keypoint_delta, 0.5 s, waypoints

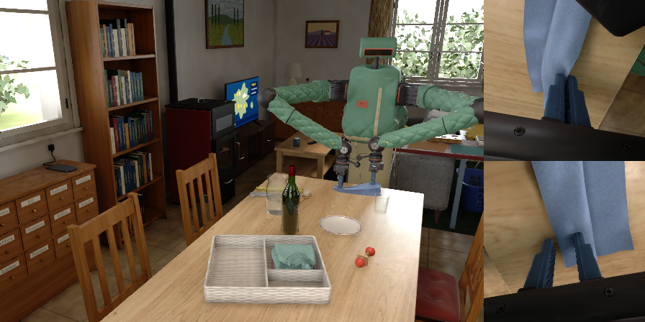R 550 795 2104, -2 100 -5, -38 -5 -92, 24. L 703 754 2034, -1 100 -2, 38 2 92, 3. Base. Camera 811, 0 30 95, 100 0 0

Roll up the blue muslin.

R498501494496499491504500509 L500500500502501503499501495
